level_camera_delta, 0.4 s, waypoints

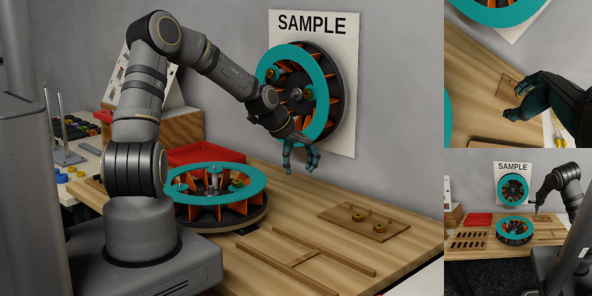R 171 482 1270, -1 100 -1, 94 1 35, 43, tips 13 11 105, 18 67 105, 4 67 105. Base. Camera 1430, -1 31 95, 100 4 0

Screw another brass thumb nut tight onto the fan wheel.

R604514484501443500501t500500500i500500500m500500500 B500500500
